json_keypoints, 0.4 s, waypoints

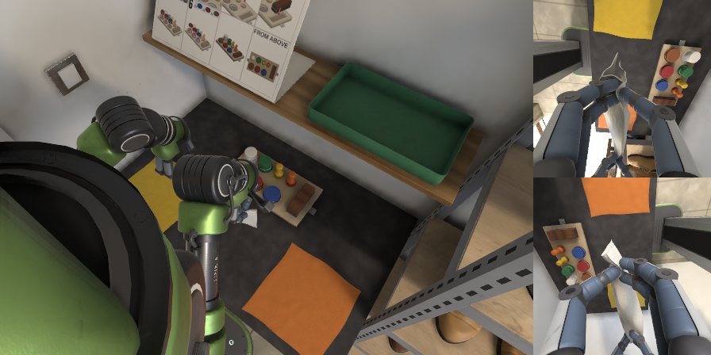R 355 -84 345, 0 0 -100, -100 -1 0, 0, tips 0 -12 143, 12 5 144, -12 2 145. L 354 96 346, 0 0 -100, 100 1 0, 0, tips 0 4 145, 12 -14 144, -12 -8 146. Base. Camera 131 -308 991, 43 30 -85, 59 -80 1
{"right": {"points": [355.5, -83.8, 465.3, 365.0, -83.8, 345.3, 345.0, -84.0, 345.4], "thumb": [0.0, -11.8, 142.6], "index": [11.5, 4.7, 143.9], "middle": [-11.5, 2.1, 145.2]}, "left": {"points": [354.4, 96.0, 465.8, 364.1, 96.4, 345.8, 344.1, 96.2, 345.8], "thumb": [0.0, 4.3, 144.8], "index": [11.5, -13.6, 144.5], "middle": [-11.5, -8.5, 146.4]}, "base": [0.0, 0.0, 0.000]}

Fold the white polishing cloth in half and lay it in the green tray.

{"right": {"points": [356.0, -80.7, 466.0, 365.5, -81.1, 345.9, 345.5, -81.3, 346.0], "thumb": [0.0, -2.7, 138.8], "index": [11.5, -1.0, 141.1], "middle": [-11.5, -6.6, 140.8]}, "left": {"points": [355.0, 99.6, 465.8, 364.6, 99.7, 345.8, 344.6, 99.5, 345.8], "thumb": [0.0, -10.3, 137.0], "index": [11.5, -7.1, 142.2], "middle": [-11.5, 4.8, 140.7]}, "base": [-10.9, -32.7, 0.000]}
